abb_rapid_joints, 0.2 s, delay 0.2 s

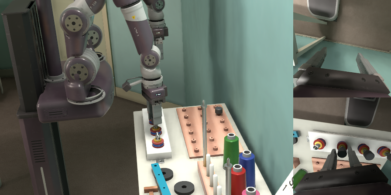R joints 8 1 32 131 0 16 -25, 286 -220 69, 0 0 -100, -29 96 0, 36. L joints 23 7 26 111 0 36 -23, 357 315 121, 0 0 -100, 0 100 0, 94. Torso joints 666. Base. Camera 198 -1622 776, 4 91 -41, 99 -8 -7
T_ROB_R: MoveAbsJ [7.8,1.4,31.7,131.0,-0.2,15.9,-24.6], vmax, fine, tool0;
T_ROB_R: g_MoveTo 35.7;
T_ROB_L: MoveAbsJ [22.9,6.8,26.2,110.9,-0.1,36.2,-22.9], vmax, fine, tool0;
T_ROB_L: g_MoveTo 94.0;
Set_torso [665.6];
Set_base [0.0,0.0,0.0];

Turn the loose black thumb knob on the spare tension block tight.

T_ROB_R: MoveAbsJ [7.8,1.5,31.6,130.9,-0.3,16.0,-75.9], vmax, fine, tool0;
Set_base [0.0,0.1,0.0];
